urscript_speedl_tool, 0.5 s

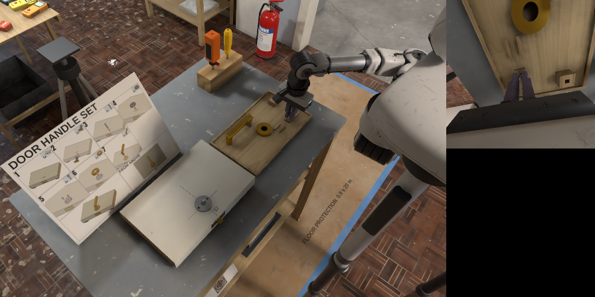R 238 889 800, -1 100 1, -75 -1 66, 8. Base. Camera 926, 0 81 59, 100 0 0

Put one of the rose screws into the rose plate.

speedl(in_tool([0.013, 0.000, -0.040, 0.00, 0.00, 0.00]), a=5)
rq_move(254)
set_base([0.000, 0.000, 0.000])
